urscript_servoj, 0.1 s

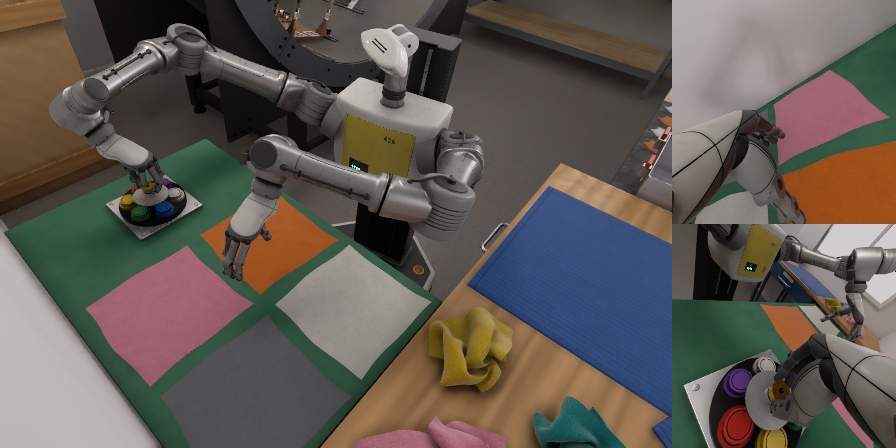R joints 108 81 -102 77 151 -92 -90, 582 -428 899, 0 0 -100, -26 97 0, 24, tips 15 27 134, 27 67 136, 7 68 135, -11 45 63. L joints 104 33 -69 85 -108 88 -106, 623 -72 905, 0 0 -100, -100 0 0, 104, tips 9 10 133, 25 -112 135, 7 -113 135, -11 -113 131. Torso joints 457. Base. Camera 1041 351 1593, -62 -32 -71, -50 86 6
servoj([1.8903, 1.4133, -1.7845, 1.3511, 2.6270, -1.5999, -1.5656]) # right
rq_move(195) # right
set_thumb([0.015, 0.027, 0.134]) # right
set_index([0.027, 0.067, 0.136]) # right
set_middle([0.007, 0.068, 0.135]) # right
set_ring([-0.011, 0.045, 0.063]) # right
servoj([1.8215, 0.5746, -1.2128, 1.4866, -1.8925, 1.5423, -1.8499]) # left
rq_move(0) # left
set_thumb([0.009, 0.010, 0.133]) # left
set_index([0.025, -0.112, 0.135]) # left
set_middle([0.007, -0.113, 0.135]) # left
set_ring([-0.011, -0.113, 0.131]) # left
set_torso([0.457])
set_base([0.000, 0.000, 0.0000])

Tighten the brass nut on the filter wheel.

servoj([1.8943, 1.4238, -1.7866, 1.3616, 2.6273, -1.5845, -1.5419]) # right
rq_move(232) # right
set_thumb([0.016, 0.041, 0.131]) # right
set_index([0.025, 0.058, 0.133]) # right
set_middle([0.007, 0.062, 0.133]) # right
set_ring([-0.011, 0.045, 0.061]) # right
